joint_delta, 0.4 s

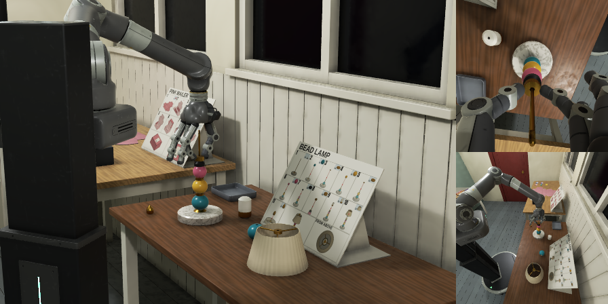R joints -39 71 -63 96 52 74 140, 636 -35 230, 0 0 -100, -88 48 0, 24, tips 0 -25 176, 30 94 176, 0 23 178, -30 95 177. Torso joints 904. Base. Camera -1378 -1000 749, 90 38 -23, 39 -92 0

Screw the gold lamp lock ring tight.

R484529468502520536638498t500499500i500500500m500501500r500500500 B500500500
